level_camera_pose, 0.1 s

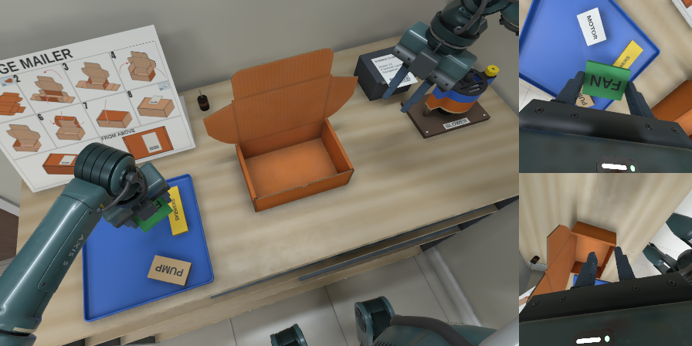R 240 451 390, -24 97 -7, 72 13 -68, 30. L -248 564 221, -9 99 9, 74 1 67, 68. Base. Camera 678, -4 88 47, 100 5 0
R560613348476597493572513432030 L438641305491599509574501567068 B500500500

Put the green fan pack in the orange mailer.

L451639314492599510582501557066
